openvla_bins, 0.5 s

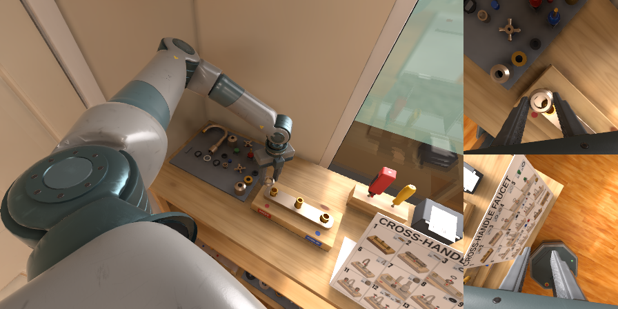R 488 275 301, 1 66 75, -21 73 -65, 40. L 143 98 837, 0 67 74, 94 -24 22, 47. Base. Head 47 48. Camera 815, 0 -67 -75

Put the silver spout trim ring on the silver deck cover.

128 128 128 128 128 128 79 193 161 94 128 149 151 77 128 128 128 128 128
